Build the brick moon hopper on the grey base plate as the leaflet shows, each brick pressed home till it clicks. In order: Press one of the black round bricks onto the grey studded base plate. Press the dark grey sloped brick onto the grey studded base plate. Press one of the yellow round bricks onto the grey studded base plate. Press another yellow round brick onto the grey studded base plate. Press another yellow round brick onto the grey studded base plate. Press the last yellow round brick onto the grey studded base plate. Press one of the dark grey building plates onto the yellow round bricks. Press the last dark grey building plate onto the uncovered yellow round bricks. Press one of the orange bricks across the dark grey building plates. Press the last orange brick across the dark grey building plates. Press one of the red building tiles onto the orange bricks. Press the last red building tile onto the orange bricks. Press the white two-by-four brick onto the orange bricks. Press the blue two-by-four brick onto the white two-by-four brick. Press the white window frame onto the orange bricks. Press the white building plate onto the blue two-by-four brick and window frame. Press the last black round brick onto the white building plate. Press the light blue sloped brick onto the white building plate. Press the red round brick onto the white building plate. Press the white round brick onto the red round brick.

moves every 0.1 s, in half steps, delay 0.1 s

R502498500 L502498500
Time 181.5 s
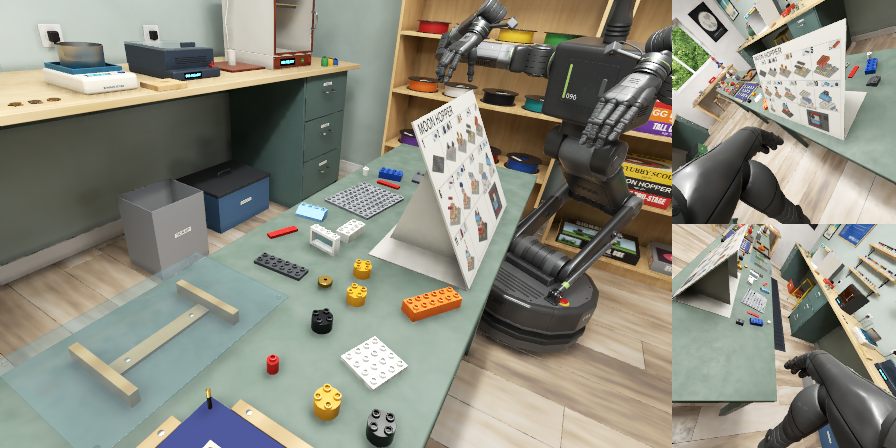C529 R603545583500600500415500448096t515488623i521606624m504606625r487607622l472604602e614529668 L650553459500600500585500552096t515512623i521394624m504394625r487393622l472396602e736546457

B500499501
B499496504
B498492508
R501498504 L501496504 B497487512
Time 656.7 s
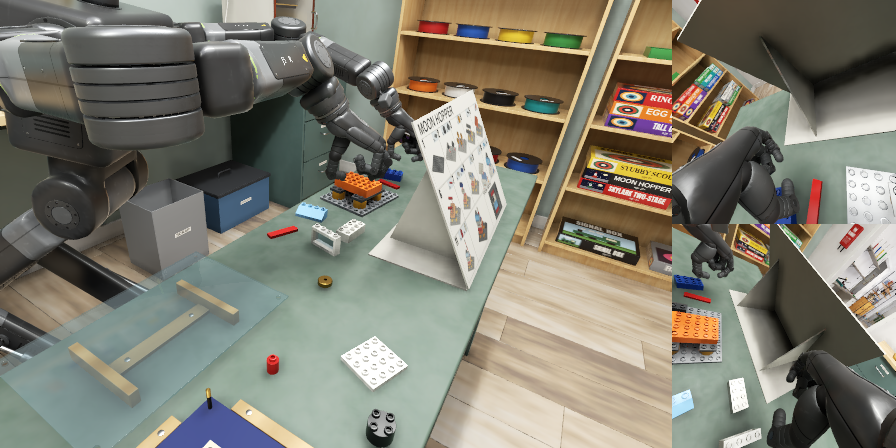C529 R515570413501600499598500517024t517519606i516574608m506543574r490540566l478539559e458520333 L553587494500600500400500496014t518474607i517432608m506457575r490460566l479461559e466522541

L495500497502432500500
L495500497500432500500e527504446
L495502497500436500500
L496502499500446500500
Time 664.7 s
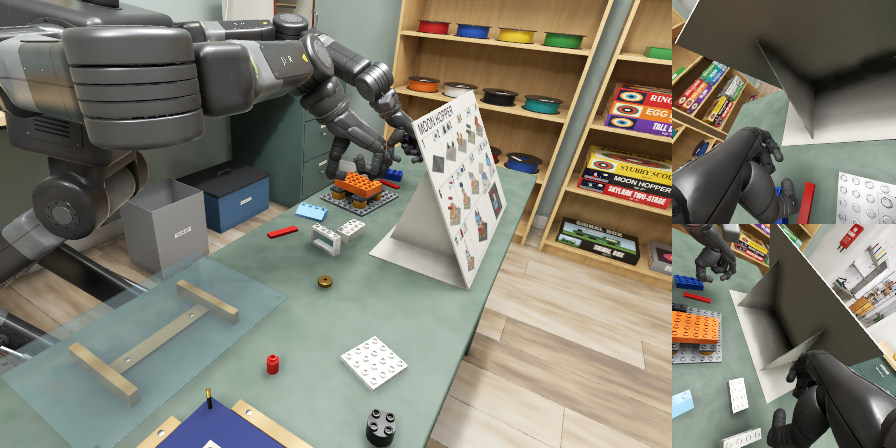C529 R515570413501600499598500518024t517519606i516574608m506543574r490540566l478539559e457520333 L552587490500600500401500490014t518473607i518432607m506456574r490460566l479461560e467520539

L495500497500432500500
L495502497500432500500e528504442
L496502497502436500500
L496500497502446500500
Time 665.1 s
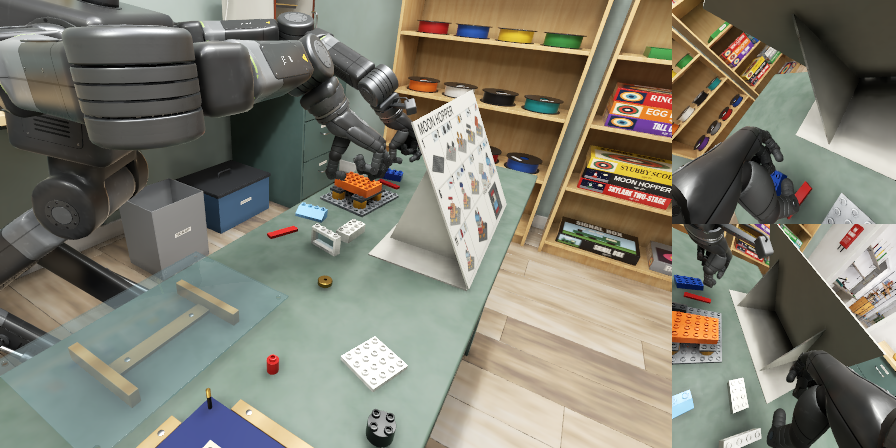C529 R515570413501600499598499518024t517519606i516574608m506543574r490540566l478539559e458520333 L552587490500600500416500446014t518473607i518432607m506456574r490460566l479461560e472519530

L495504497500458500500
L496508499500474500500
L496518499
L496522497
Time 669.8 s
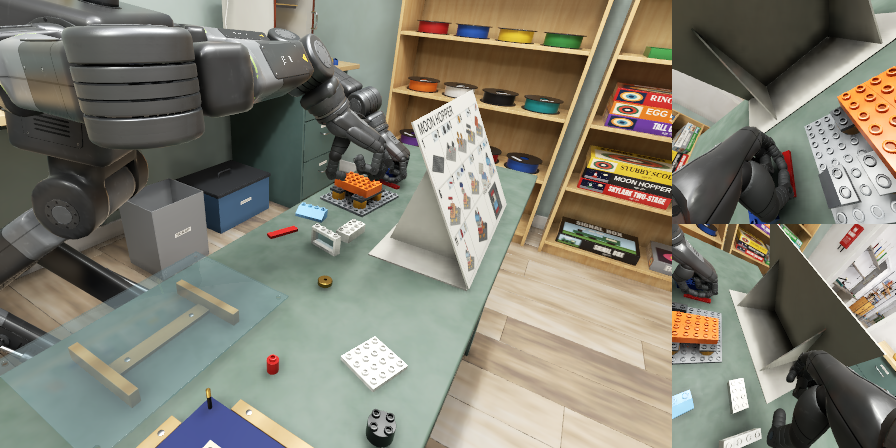C529 R515570413501600499598500518024t517519606i516574608m506543574r490540566l478539559e457520333 L544604494500600500411500545000t517461606i519449607m507456568r490459561l478460555e461530549

L503512495
L510510492t500496499i500502500m500500499r500499499l501500499
L522510484m500500498r500499498l501500498
L533510480i500502500m500500497r500499498l500499498
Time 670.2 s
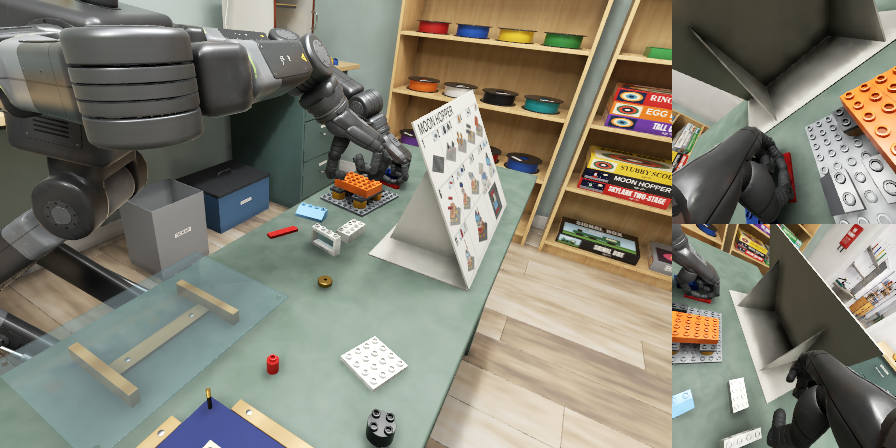C529 R515570413501600499598499518024t517519606i516574608m506543574r490540566l478539559e458520333 L546604493501600499411501545000t517461605i520450606m507456568r490459560l479460555e462531547

L528510481i501503500r500499498
L519510485t501495499
Li500503499m500499499l500500499
L499508496
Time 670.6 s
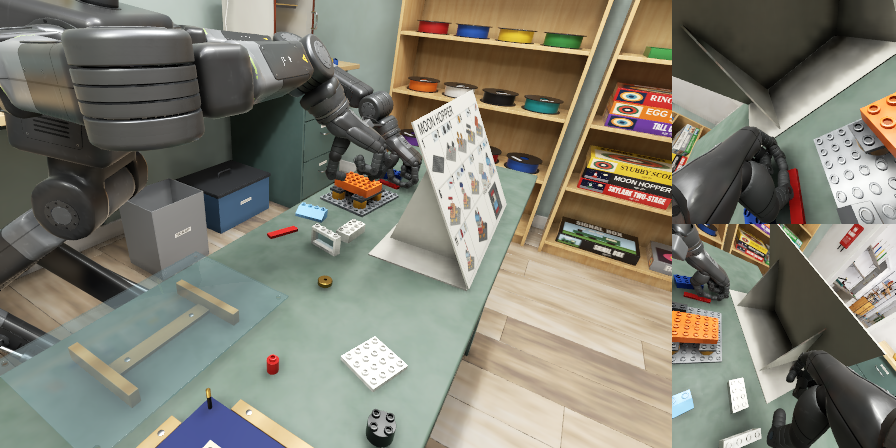C529 R515570413501600499598500518024t517519606i516574608m506543574r490540566l478539559e458520333 L552604490500600499411501545000t517461606i520450607m507456565r490458558l478459553e466532542

L495498497r499500499
L495486497t501496499
L495468497t501500500i500498500m500500502r500501501l501500501
L495456497t500507501i499489501m500501505r500502504l501501504
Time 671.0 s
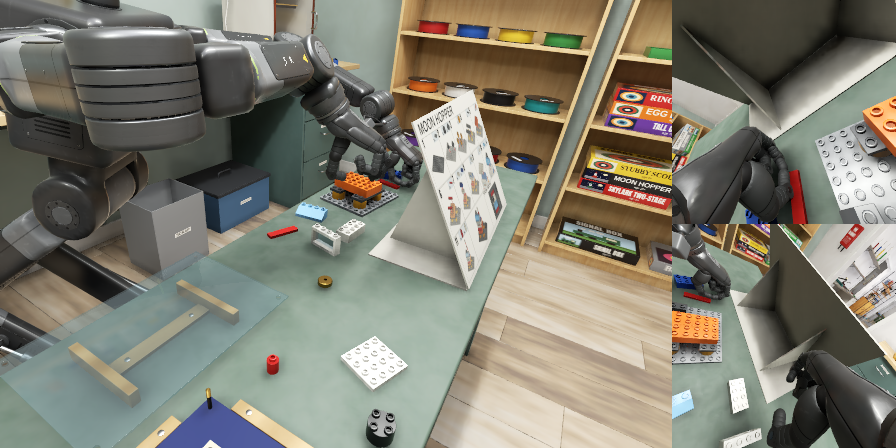C529 R515570413501600499598500518024t517519606i516574608m506543574r490540566l478539559e458520333 L552603490500600500411500545000t517460606i519450607m507455564r490458557l478459552e467532542

L495468497t500512501i498484500m499501508r500502507l501502506
Lt500512500i498486500m500500504r500501506
Lm500500505r500500504l500501504
Lr500500502l500500502
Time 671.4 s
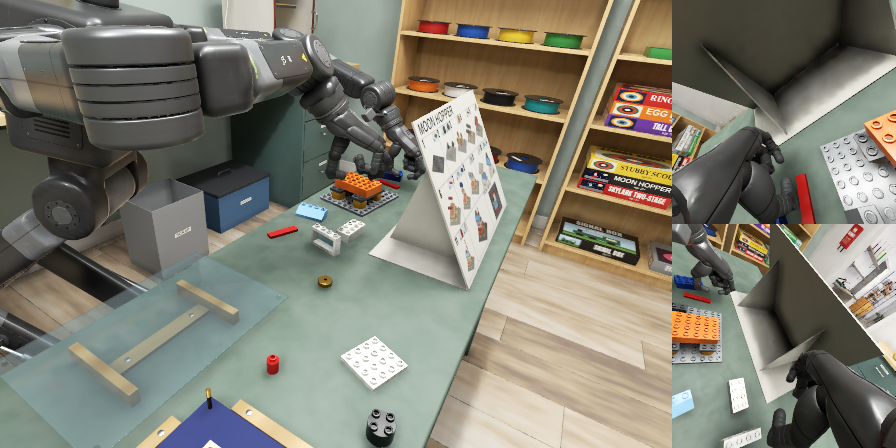C529 R515570413501600499598499518024t517519606i516574608m506543574r490540566l478539559e458520333 L552598490500600500411500545012t517472607i517434608m506456571r490460564l479461558e466529543

hold
L495496497e506502491
L495488497
L496472497500496500500
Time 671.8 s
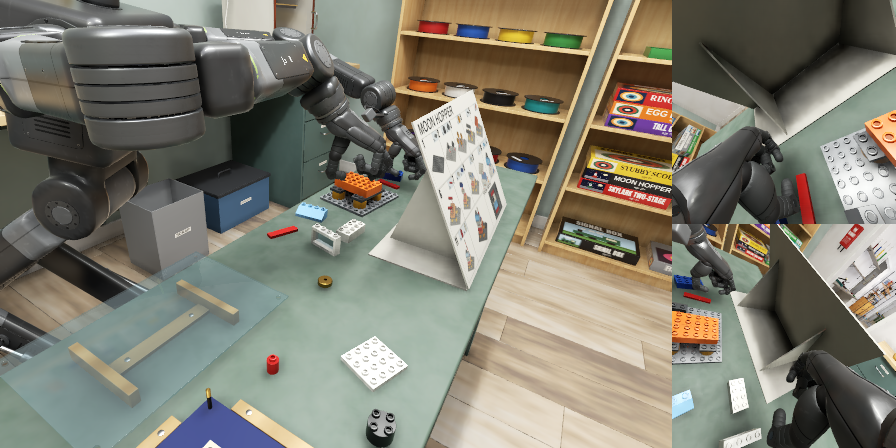C529 R515570413501600499598499518024t517519606i516574608m506543574r490540566l478539559e458520333 L552598490500600500411500545014t518474606i517432608m507456574r490460566l479461560e466529543

L496458497500486500500
L495452497500472500500
L495460497502456500500
L495476497502444500500
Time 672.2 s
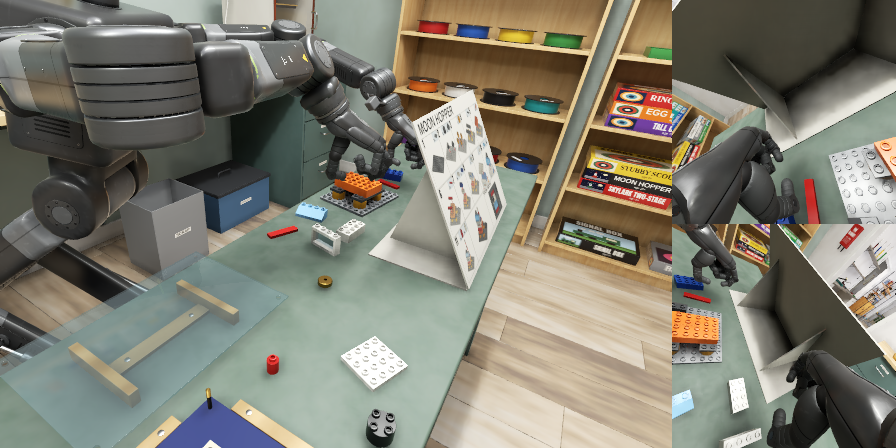C529 R515570413501600499598500518024t517519606i516574608m506543574r490540566l478539559e457520333 L552589490500600499406500533014t518474606i517432608m507456574r490460566l479461560e465524543

L495490497500436500500e516480473
L495500497500434500500
L496500497500432500500
L495500495500432500500
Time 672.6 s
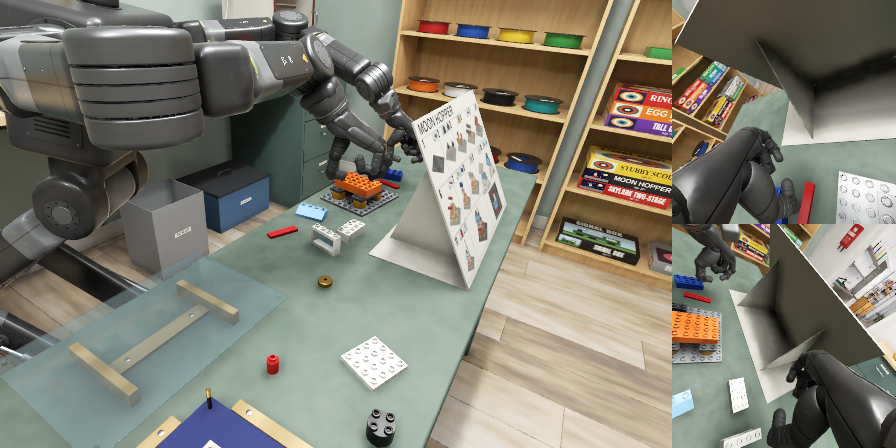C529 R515570413501600499598500518024t517519606i516574608m506543574r490540566l478539559e458520333 L552587490500600500400500490014t518474606i517432608m507456574r490460566l479461560e467519539

L495500497500432500500
L495500497502432500500e528506442
L496500497502436500500
L495502497500444500500
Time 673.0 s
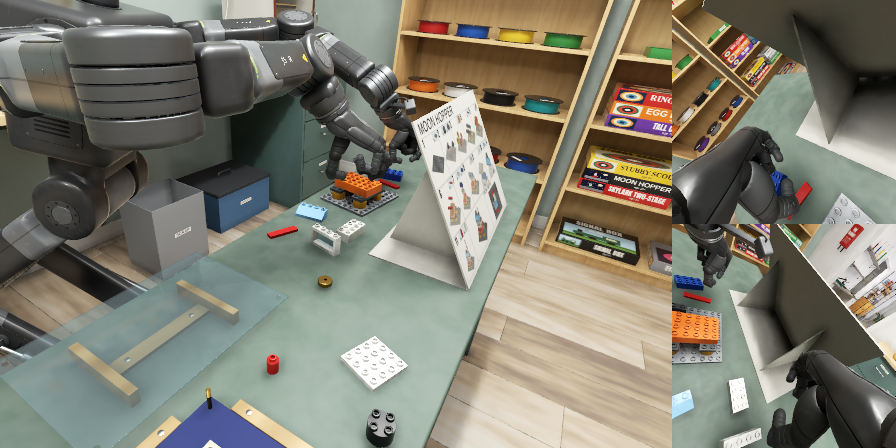C529 R515570413501600499598500518024t517519606i516574608m506543574r490540566l478539559e458520333 L552587490500600500416500446014t518474606i517432608m507456574r490460566l479461560e472518530

L494504499500460500500
L496510499500474500500
L496516497e508512479
L496520497
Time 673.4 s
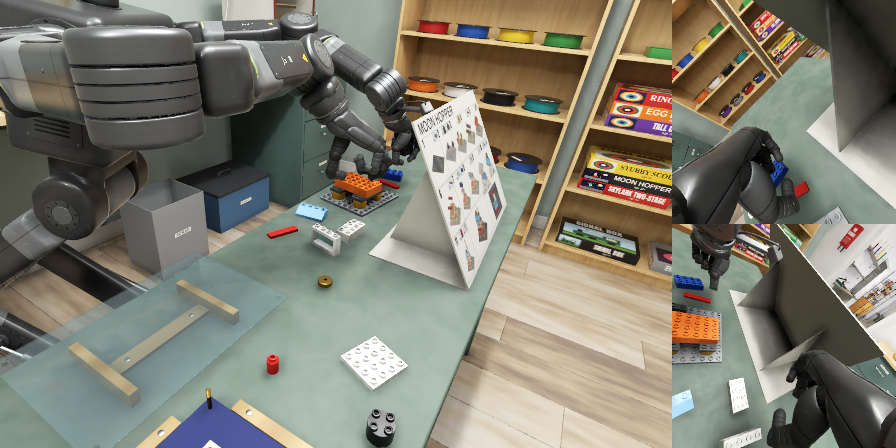C529 R515570413501600499598499518024t517519606i516574608m506543574r490540566l478539559e458520333 L551588490500600500433500426014t518474606i517432608m507456574r490460566l479461560e475519523

L498516500
hold
L496504497
L496502497
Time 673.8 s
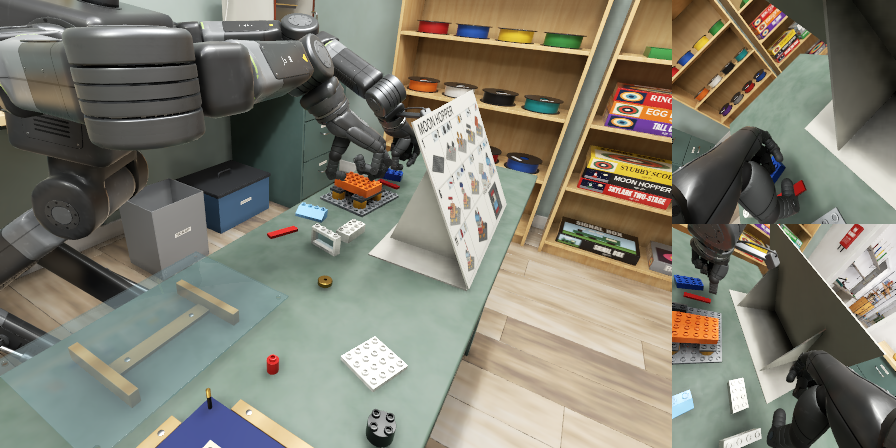C529 R515570413501600499598500518024t517519606i516574608m506543574r490540566l478539559e458520333 L551591490500600500433500426014t518474606i517432608m507456574r490460566l479461560e475520521

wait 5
L496492497t500495500i501505500
L496482499
L494464499500508500500i501505500
L492452500500520500500i500505500
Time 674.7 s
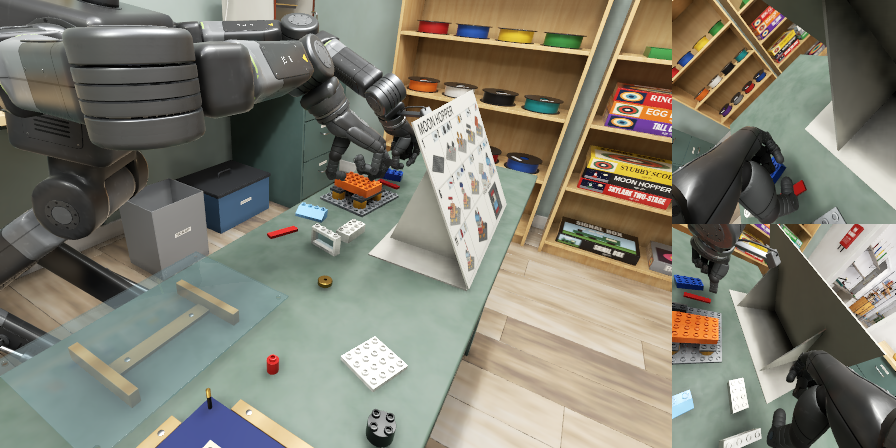C529 R515570413501600499598500518024t517519606i516574608m506543574r490540566l478539559e458520333 L551590490500600500433500426009t518470606i518436608m507456574r490460566l479461560e475519522

L489454502500536500500t500499500i500505500
L487468504500552500500t500498500i500505500
L485484505500562500500t500497500i501505500e472492560
L485494505500566500500t500497500i501505500
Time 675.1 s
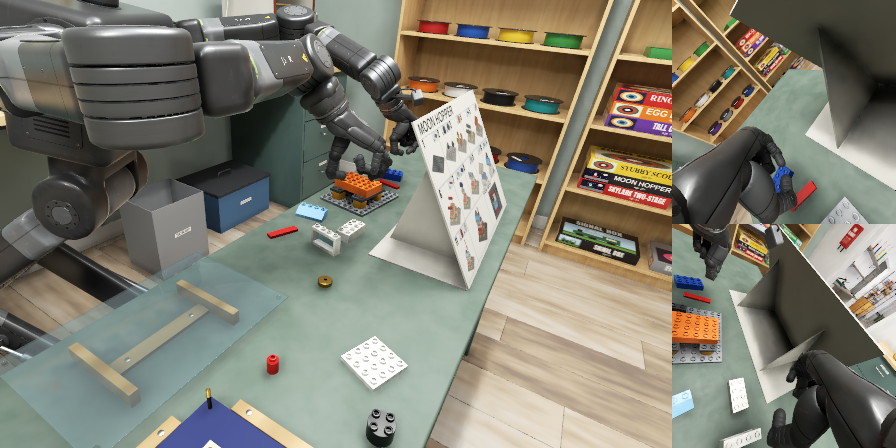C529 R515570413501600499598499518024t517519606i516574608m506543574r490540566l478539559e458520333 L550581491500600500417500443004t518468606i518441608m507456574r490460566l479461560e472515530

L485500505500566500500t500497500i501505500
L485500505500568500500t500497500i500505500
L483500505500568500500t500497500i500503500
L483500505500566500500t500497500e473518542
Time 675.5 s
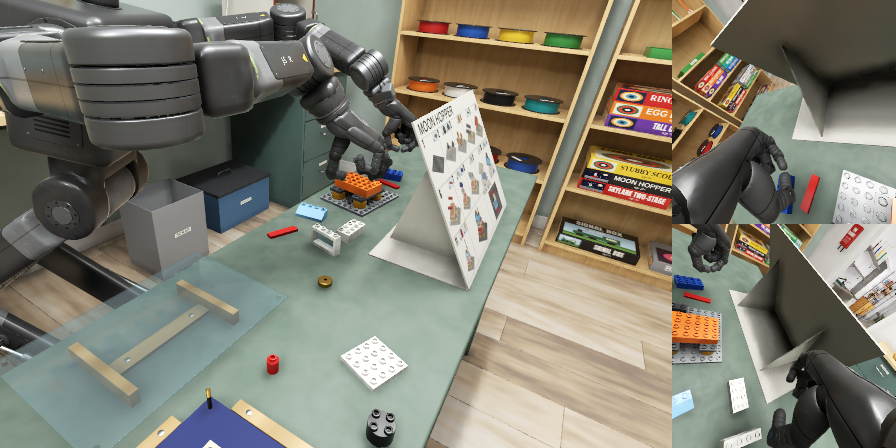C529 R515570413501600499598500518024t517519606i516574608m506543574r490540566l478539559e458520333 L547581492500600500401500486000t518464607i519448608m507456574r490460566l479461560e465515542

L483502505500564500500t500496500e479520533
L485504503500560500500t500496500e485522524
L487514502500548500500t500495500e493530515
L492528500498534500500t500498498i500503498m500500499l500500499e499530506
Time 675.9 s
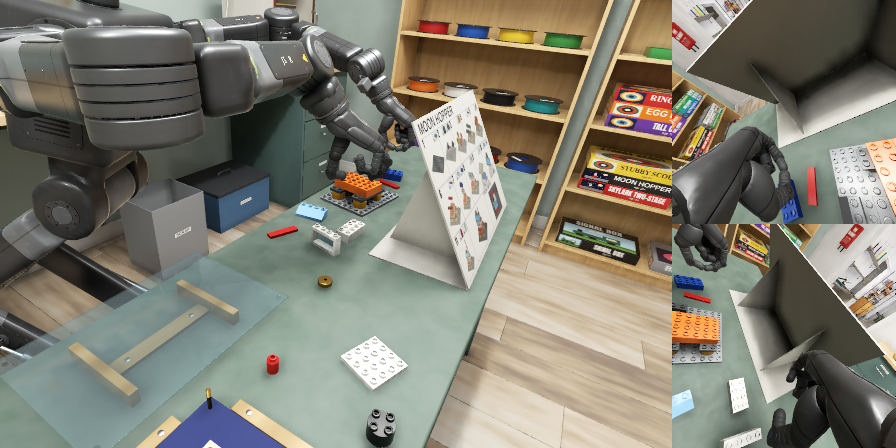C529 R515570413501600499598500518024t517519606i516574608m506543574r490540566l478539559e458520333 L545581493500600500405500530000t518461607i519448608m507456574r490460566l479461560e460517549

L492548498500518500500t500498498m500500497r500500497l500500498
L494558499i501504498l501500497
L495552497m500500497r500500497
L496532497m500500497r500499498l501499498
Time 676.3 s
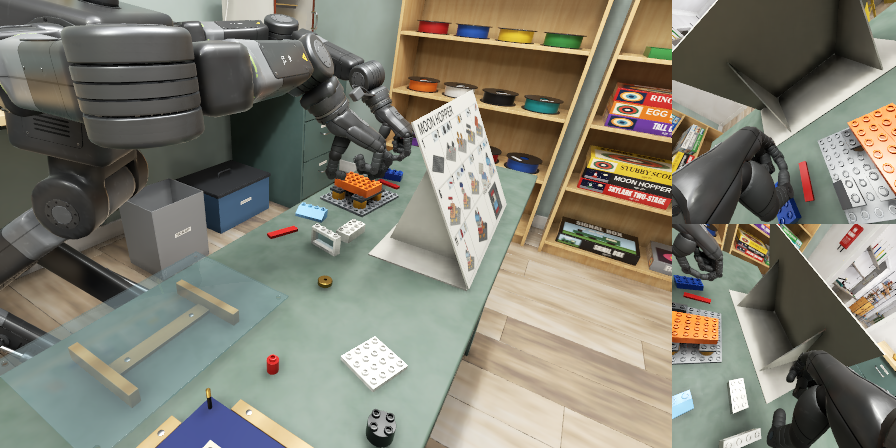C529 R515570413501600499598499518024t517519606i516574608m506543574r490540566l478539559e457520333 L544589494500600500411500545000t517460606i519449608m507456572r490460564l478461558e460522550

Lr500499498
Ll500499499
Lm500500499l500500499
Li500502499
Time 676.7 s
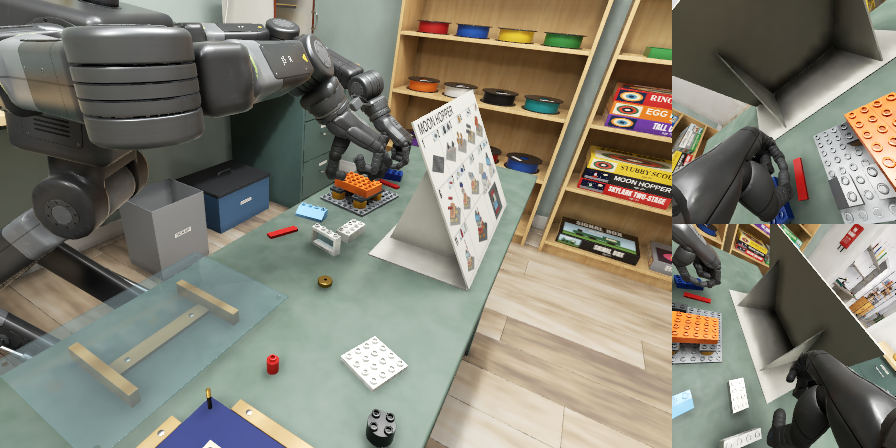C529 R515570413501600499598499518024t517519606i516574608m506543574r490540566l478539559e457520333 L544593494500600500411500545000t517460606i520449608m507456569r490459561l479460555e460524550

hold
Lt500498499
hold
Li501501499
hold
Lt500499499
hold
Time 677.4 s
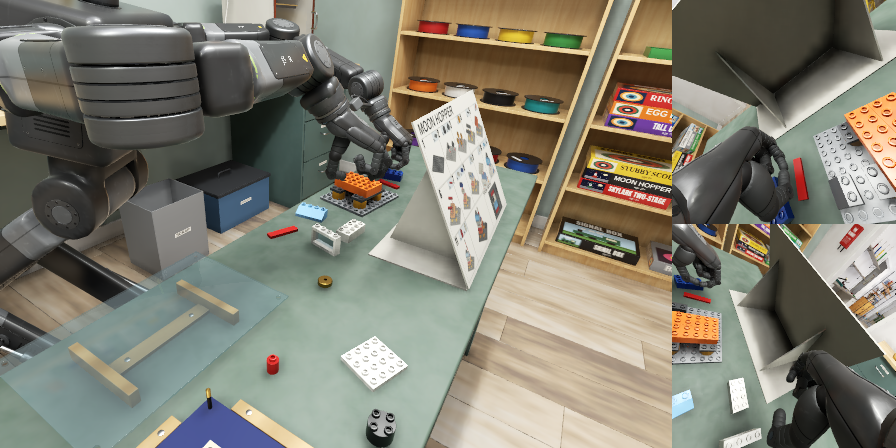C529 R515570413501600499598500518024t517519606i516574608m506543574r490540566l478539559e457520333 L544593494500600500411500545000t517460606i520449608m507456568r490459561l479460555e460524550

hold
L496516499
L496530499500502500500i500502499
L496542499t501498499
L496542497
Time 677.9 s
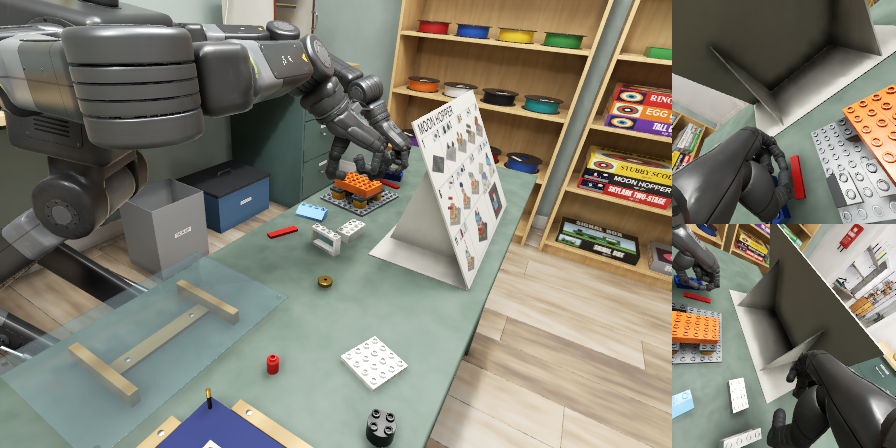C529 R515570413501600499598499518024t517519606i516574608m506543574r490540566l478539559e457520333 L544597494500600500411500546000t517461606i520449608m507456568r490459561l479460555e461526549

L495538497
L495528497t500498499
L495522497
L496518497
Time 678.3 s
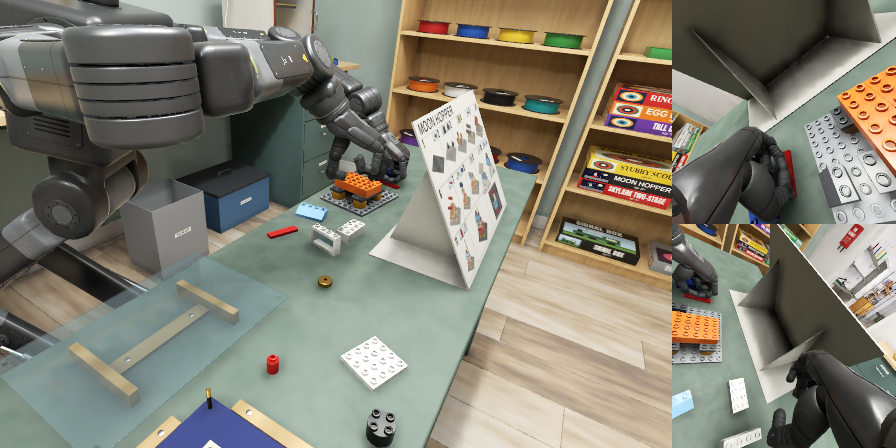C529 R515570413501600499598500518024t517519606i516574608m506543574r490540566l478539559e457520333 L544604494500600500411500546000t518461606i520449608m507456568r490459561l479460555e461529549

L501512494
L508512491t501496498i500502499m500500499r500499499l500500499
L523512484i500502499m500500498r500499498l500499498e525510466
L533512480m500500497r500499497e531514457
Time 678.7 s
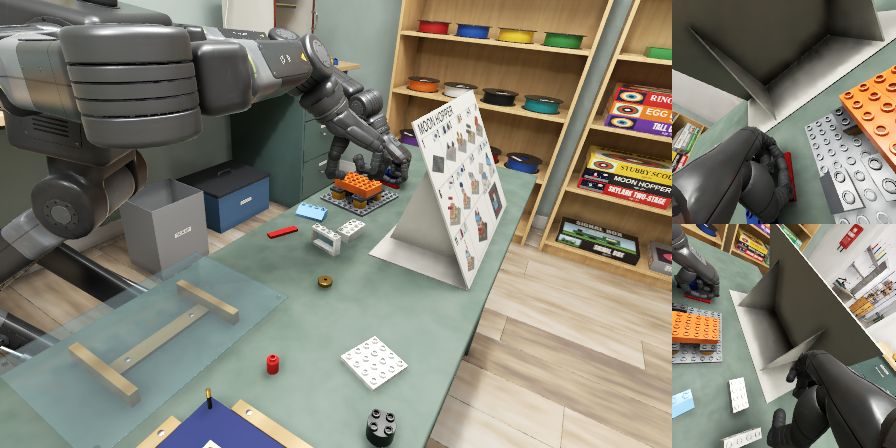C529 R515570413501600499598499518024t517519606i516574608m506543574r490540566l478539559e458520333 L546604493500600499411501546000t517461605i520450606m507456568r490459560l478460555e462530547

L530510481i500503500
L517510485l500500499
L506510491
L497508495m500499499
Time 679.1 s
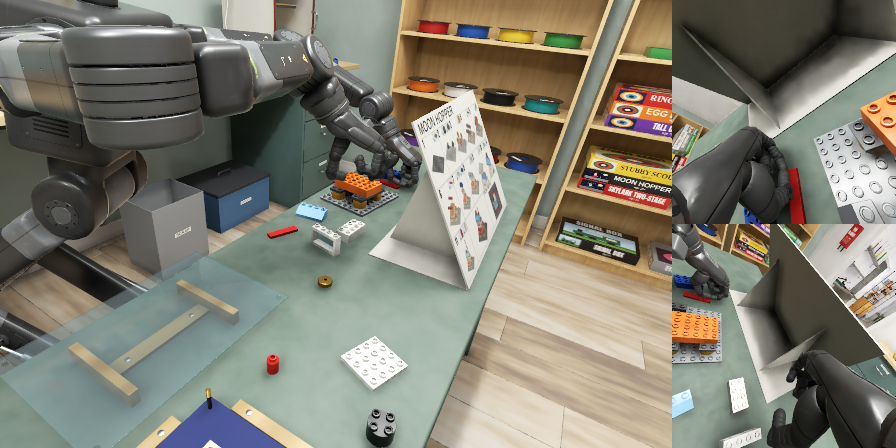C529 R515570413501600499598500518024t517519606i516574608m506543574r490540566l478539559e458520333 L552604490500600499411500546000t517461605i520450606m507456565r490458558l478459553e467531541

L495498497
L495486497
L495468497t501500500i500497500m500500502r500500501l501500501
L496456497t500507502i499489501m499501506r500502503l500500503
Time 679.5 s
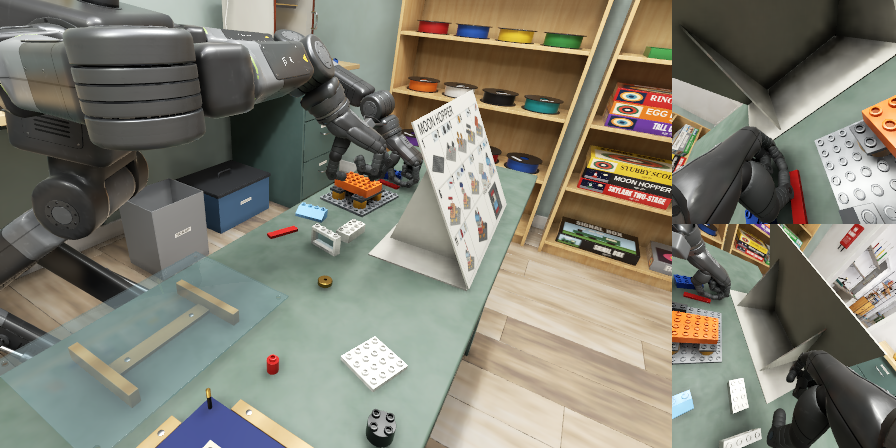C529 R515570413500600499598500518024t517519606i516574608m506543574r490540566l478539559e458520333 L552603490499600500411500546000t517461606i519450607m507455564r490458558l478459552e467531541

L495468497t500510499i498484500m500501504r500502507l500501503
L495488497t499511500i498486500m500501507l501503504
Lt500507500l501502503
Lt500504501r500500502l500500504
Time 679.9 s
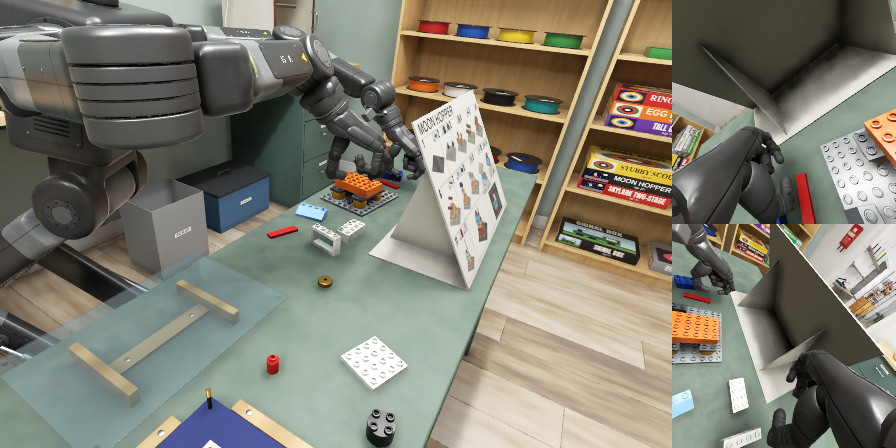C529 R515570413501600499598499518024t517519606i516574608m506543574r490540566l478539559e457520333 L552598490500600500411500546011t517471606i518434607m507457572r490460565l479461557e466528542

Ll500500501
L495496497l500500501
L495490497
L496474497500494500500
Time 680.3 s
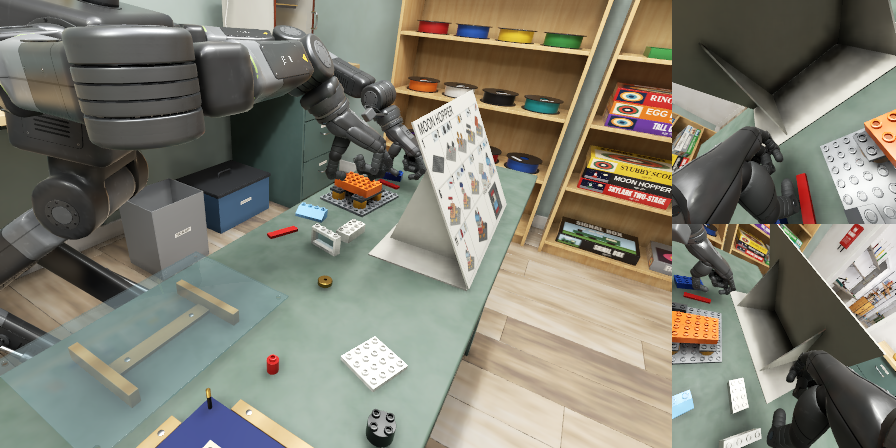C529 R515570413501600499598500518024t517519606i516574608m506543574r490540566l478539559e457520333 L552597490500600500411500546014t517474607i517432607m507457574r490460566l479461559e466528542

L496456497500486500500
L496450497500472498500e501470496
L495460497500456500500e504466489
L495478497502444500500e511470478
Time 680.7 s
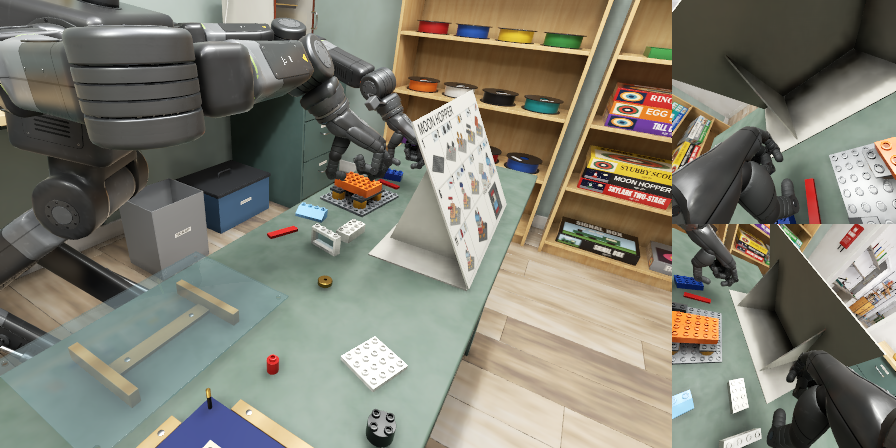C529 R515570413501600499598500518024t517519606i516574608m506543574r490540566l478539559e457520333 L552589490500600500406501533014t517474607i517432607m507457574r490460566l479461559e465523543

L495490497502436500500
L495498497500434500500
L495500497500432500500
L495502497500432500500
